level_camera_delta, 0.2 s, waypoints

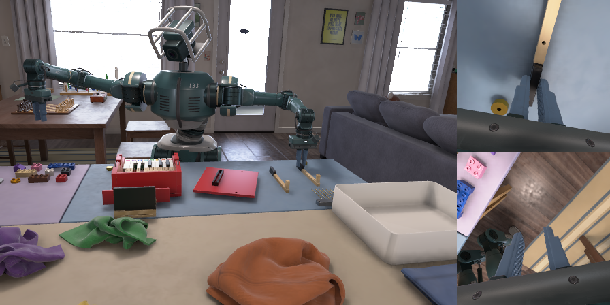R -776 331 1435, 0 100 1, -89 0 47, 28. L 332 481 1417, 1 100 -1, -98 0 -17, 10. Base. Camera 507, 1 30 95, 100 -4 0

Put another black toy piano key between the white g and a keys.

R500500500 L494478498500500500490 B500500500
